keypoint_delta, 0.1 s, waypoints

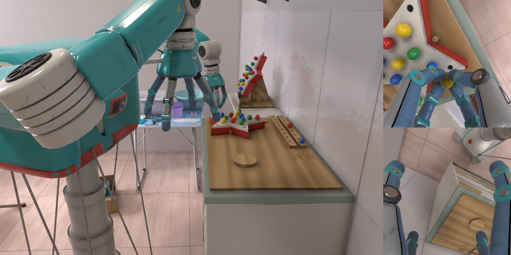R -25 189 579, 0 100 0, 33 0 94, 126, tips 0 -73 123, 72 0 123, 0 72 123, -72 0 123. L 88 348 1149, 11 99 -7, -97 10 -20, 12, tips 0 12 122, 12 0 123, 0 -14 123, -13 0 122. Base. Camera 436, -1 36 93, 100 2 0

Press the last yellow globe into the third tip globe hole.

R500500501502500499499500500 L500515501512499502489502497t500492495i487500493m500513493r512500493 B501500500
